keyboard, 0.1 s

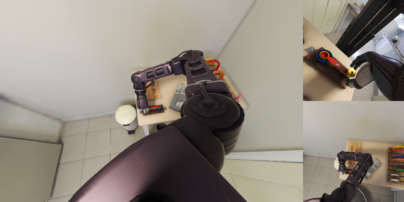R -39 584 262, 0 100 0, 18 0 -98, 33, tips 13 16 104, 20 62 105, 5 62 105, -8 34 56, -18 33 50. Base. Head -40 62. Camera 630, 0 88 47, 100 0 0

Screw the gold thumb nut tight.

> x5 thumb 0 4 0 index 0 -5 0 middle 0 -4 0
